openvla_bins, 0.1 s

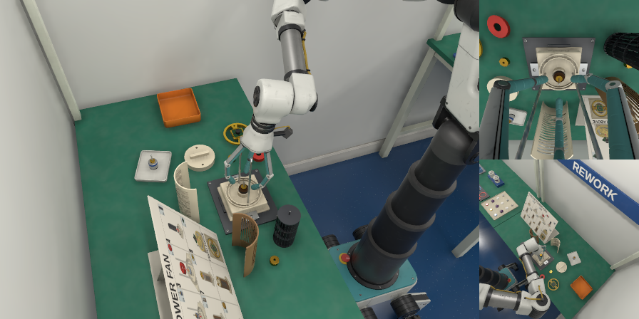R 14 54 1074, -20 66 72, -17 70 -69, 53, tips 0 -32 200, 29 17 200, -28 16 199. Base. Camera 979, 3 -63 -78

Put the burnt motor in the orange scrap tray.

128 133 134 128 128 128 67 128 128 128 128 128 128 128 128 128 128 128 128
